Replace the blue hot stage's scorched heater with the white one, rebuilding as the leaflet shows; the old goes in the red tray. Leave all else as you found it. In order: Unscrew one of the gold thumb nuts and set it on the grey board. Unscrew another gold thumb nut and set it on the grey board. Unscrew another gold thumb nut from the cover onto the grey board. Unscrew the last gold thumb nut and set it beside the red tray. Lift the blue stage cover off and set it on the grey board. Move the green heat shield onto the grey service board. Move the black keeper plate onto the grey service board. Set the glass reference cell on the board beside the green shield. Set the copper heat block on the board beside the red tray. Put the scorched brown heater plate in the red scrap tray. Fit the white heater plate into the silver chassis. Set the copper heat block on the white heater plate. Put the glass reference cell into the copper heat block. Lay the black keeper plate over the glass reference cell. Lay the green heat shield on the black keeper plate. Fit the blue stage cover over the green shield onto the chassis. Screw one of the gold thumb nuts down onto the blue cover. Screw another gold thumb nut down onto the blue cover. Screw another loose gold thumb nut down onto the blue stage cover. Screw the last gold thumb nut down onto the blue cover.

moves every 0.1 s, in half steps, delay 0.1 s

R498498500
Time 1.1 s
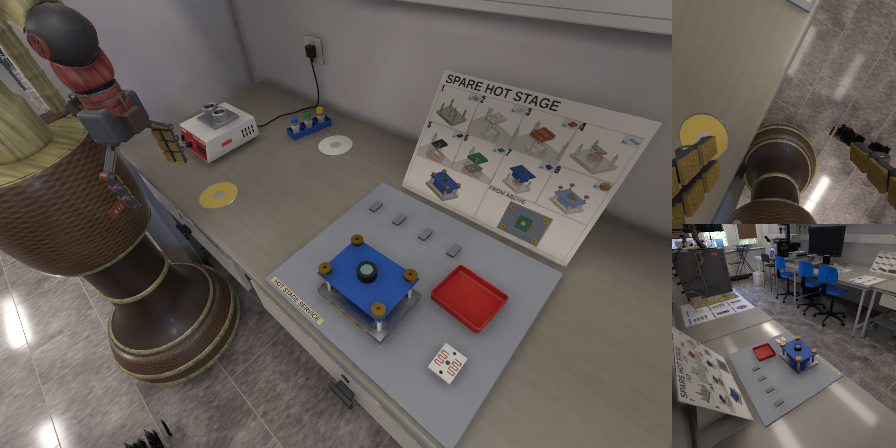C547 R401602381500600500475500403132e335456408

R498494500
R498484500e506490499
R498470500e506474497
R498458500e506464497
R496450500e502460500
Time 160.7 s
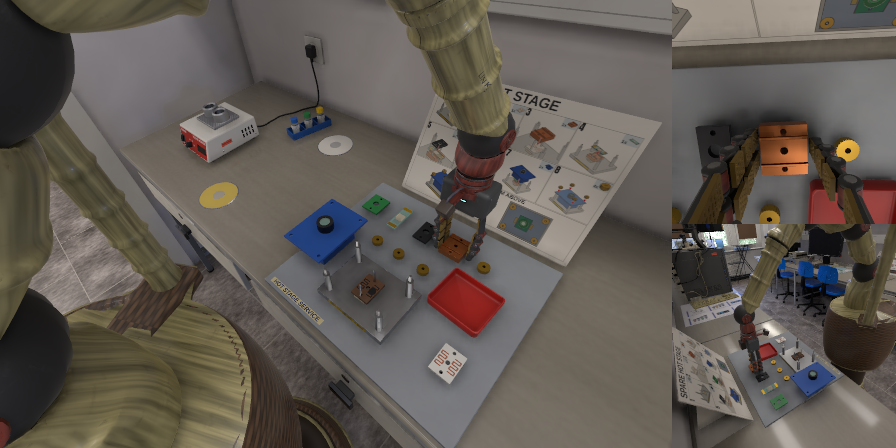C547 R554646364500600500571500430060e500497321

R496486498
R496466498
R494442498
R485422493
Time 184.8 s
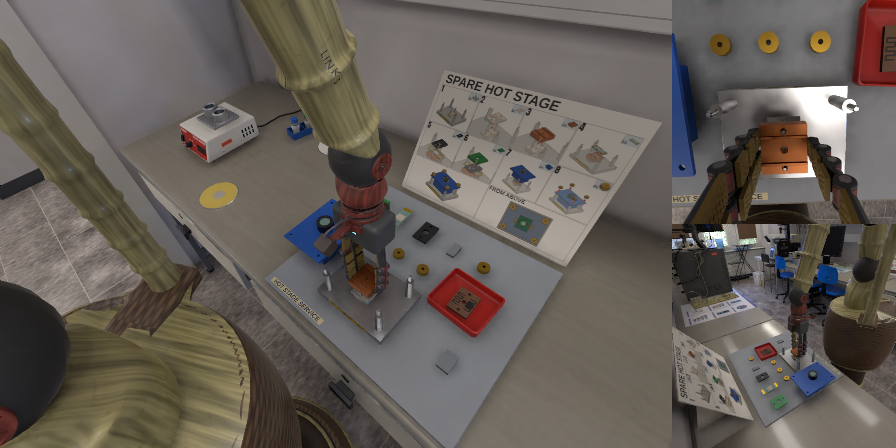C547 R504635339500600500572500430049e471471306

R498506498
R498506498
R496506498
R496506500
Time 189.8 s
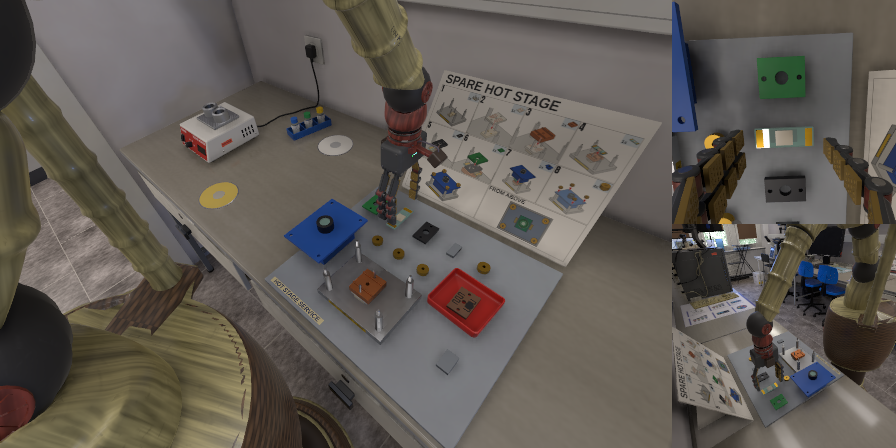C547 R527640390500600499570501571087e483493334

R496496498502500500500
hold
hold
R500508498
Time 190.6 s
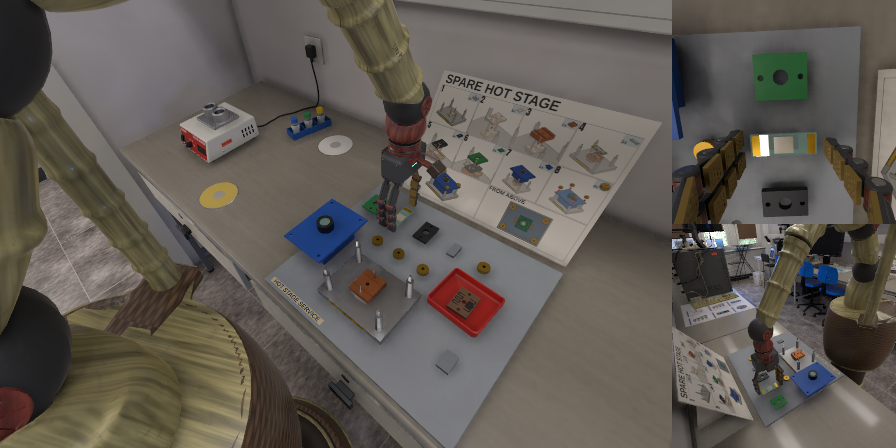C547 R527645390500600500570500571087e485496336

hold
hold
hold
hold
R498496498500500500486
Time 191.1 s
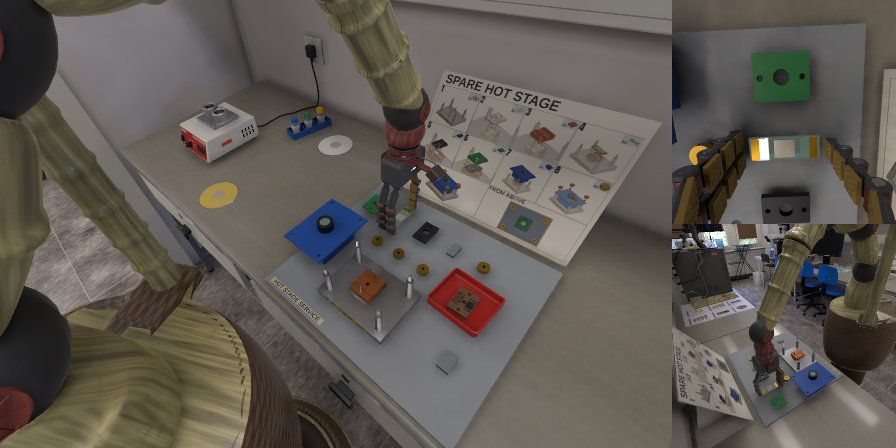C547 R527647390500600500570500571087e485497336

hold
hold
hold
hold
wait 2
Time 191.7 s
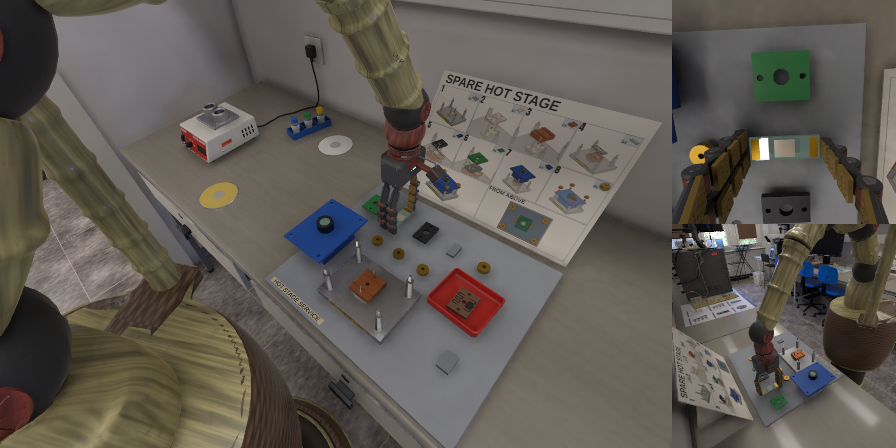C547 R527647390500600500570500571076e485497336

hold
R498494500
R498482500
R498464498
R497440494
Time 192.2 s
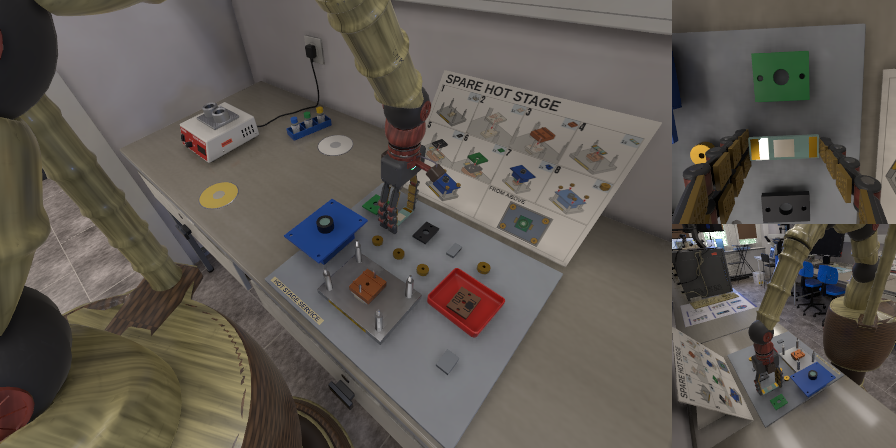C547 R527646390500600500570500571075e485496336

R493424487
R486420475
R481428462500504500500
R478446456502528500500
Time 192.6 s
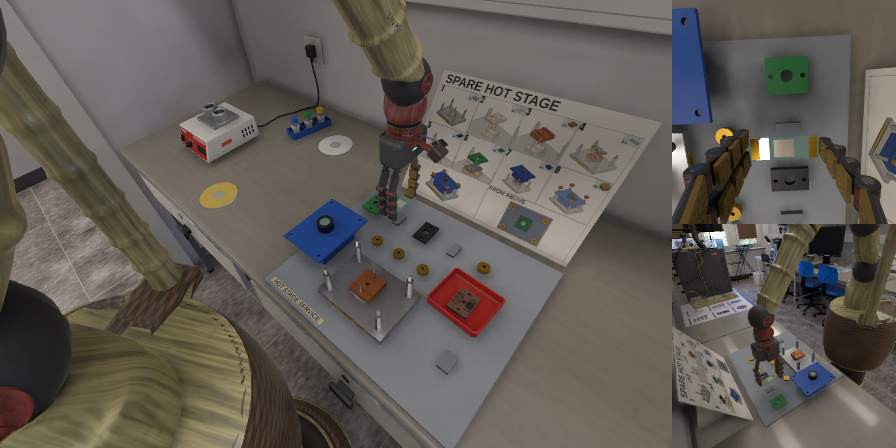C547 R526632387500600500570500571075e480486330

R476464452504556500500
R473480442506572501500
R467486433508578501500
R463492421508580501500
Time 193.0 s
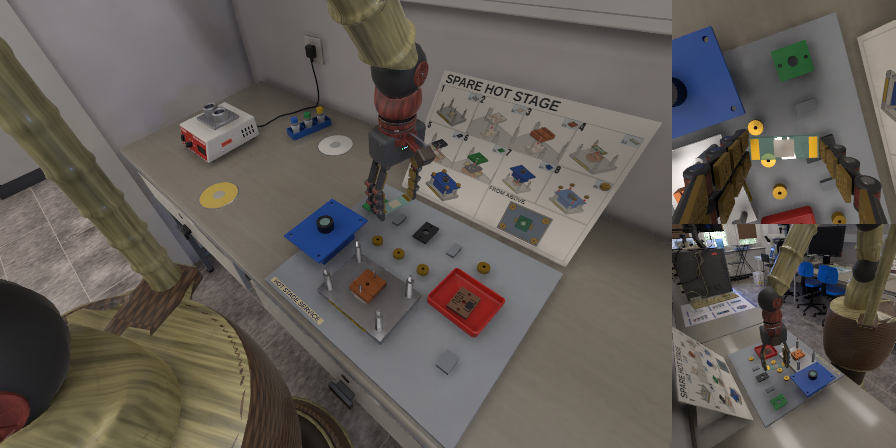C547 R521624376501600504591498542075e475476320

R457494410506578501500
R456496408506578501500
R458496408508580501500
R457498412508576501500
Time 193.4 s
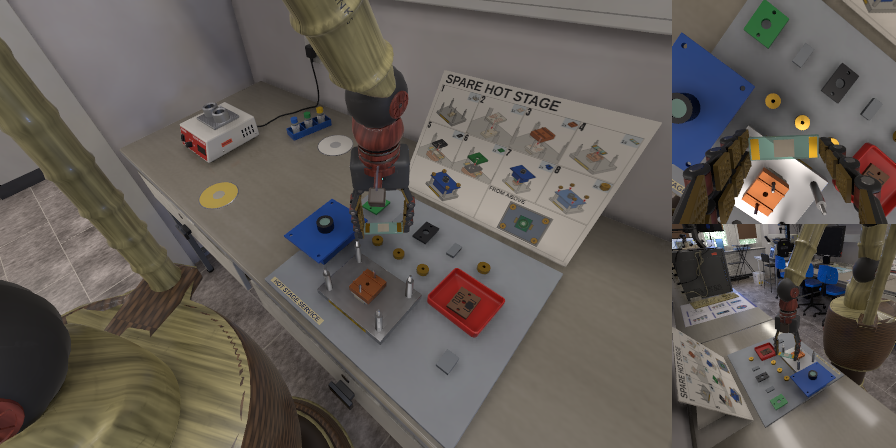C547 R513623358505600509598497483075e468468308

R463498421506570501500
R471502439504554500500
R481510460502538500500
R488526477500520500500
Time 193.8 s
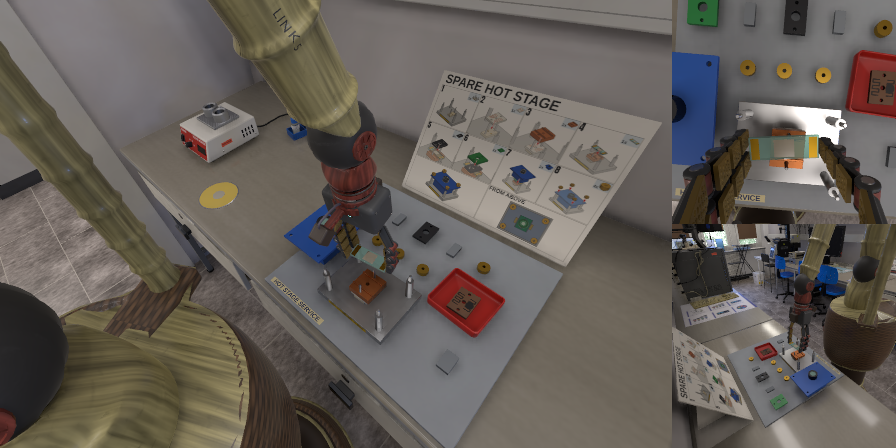C547 R505623341510599511577499436075e462464298

R493542489
R496548496
R496542498
R498522498
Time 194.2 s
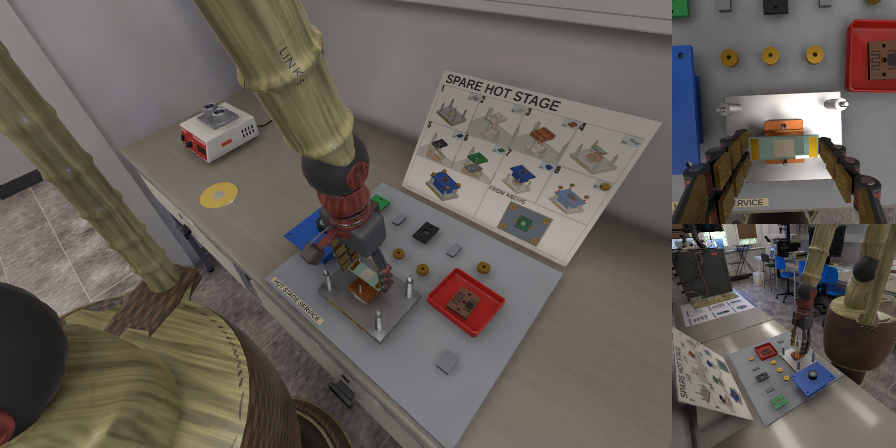C547 R504632338510599510571500430075e466468302

hold
hold
hold
R498498500
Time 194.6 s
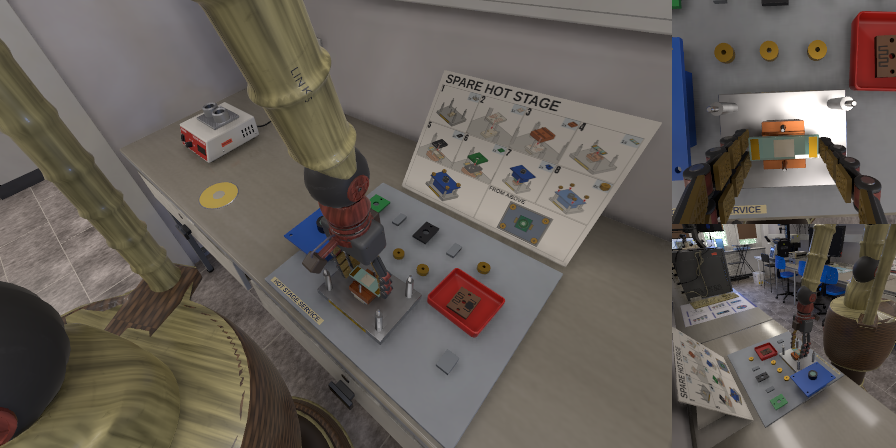C547 R504635338511599510571500430075e468470304

R498500500
R498502500
R498504500
R498504498
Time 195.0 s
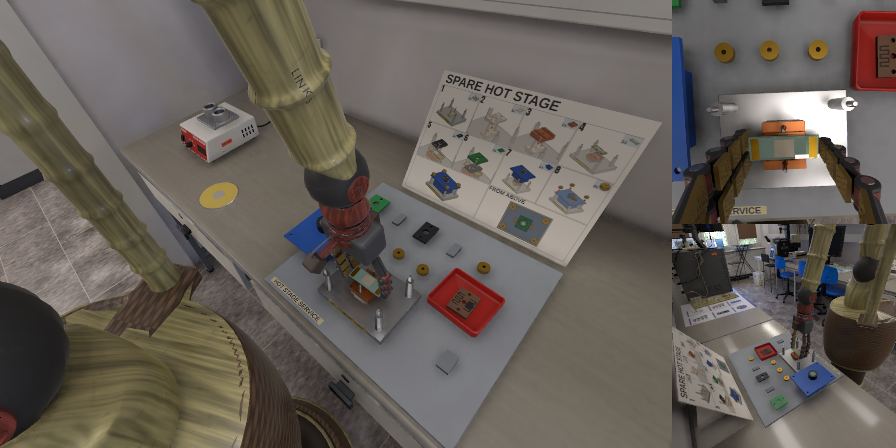C547 R504636338511599510571499430075e468470304

R496500496
R494498496500502502500
R496498496496502506500
R498500498489500511500
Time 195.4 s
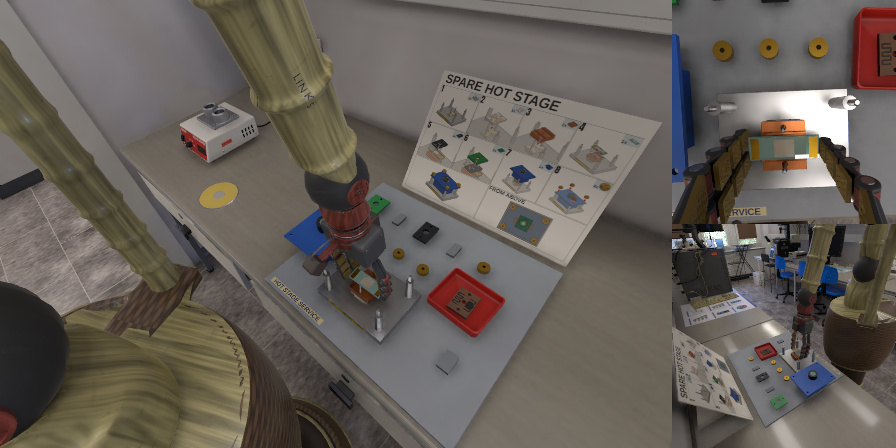C547 R504637338510599510571500430075e469471304

R498500500485500513500
R498502500487500513500
R498500500493500507500
R500500500
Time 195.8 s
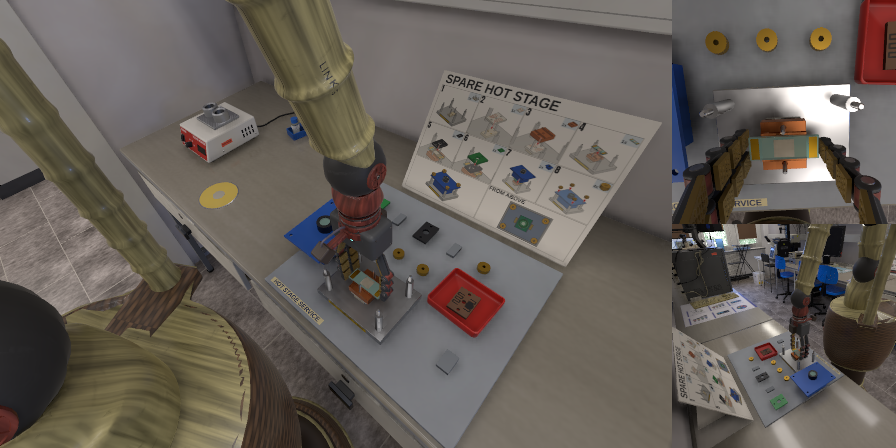C547 R504638338501600500571500429075e472473308

hold
hold
R498496500500500500500
hold
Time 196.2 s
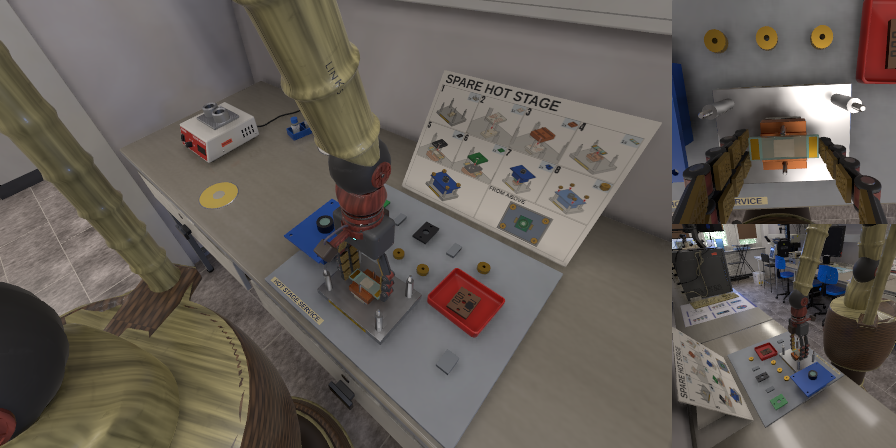C547 R504638338500600500571500430075e473473308

hold
hold
R498498498500500500511
hold
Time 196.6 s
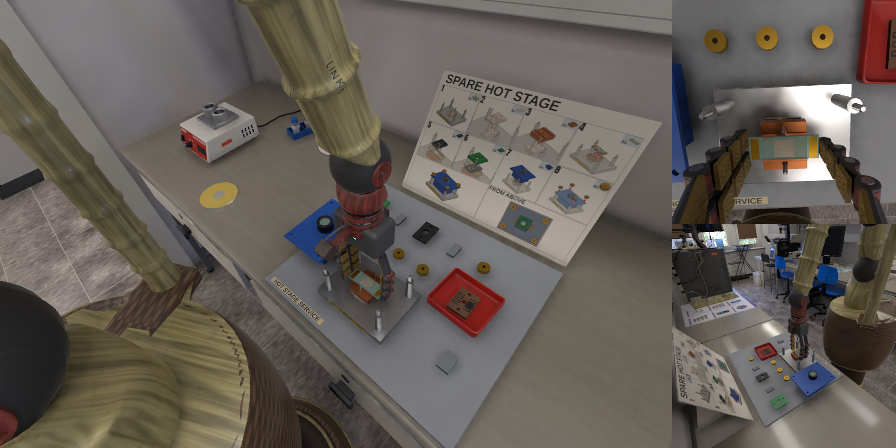C547 R504638338500600500571500430075e473473308

hold
hold
hold
hold
